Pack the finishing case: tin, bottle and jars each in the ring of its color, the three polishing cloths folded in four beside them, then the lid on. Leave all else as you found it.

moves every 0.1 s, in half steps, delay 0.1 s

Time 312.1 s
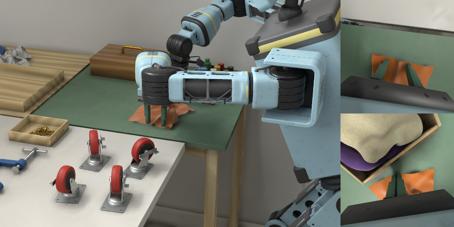C526 R508721728500600500561500421002e563637772 L488721683501600499408501539043e492652607

L499512498500500500497
hold
L499510498498500501496
hold
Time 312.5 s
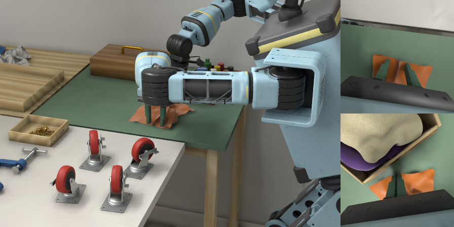C526 R508721728500600500561500421002e563637772 L488721683501600499408501539037e492653607

hold
hold
L498512499500500500495
hold
hold
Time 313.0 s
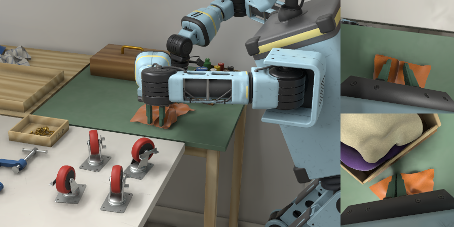C526 R508721728500600500561500421002e563637772 L488721683501600499408501539033e492653607

hold
L498510499500500500496
hold
hold
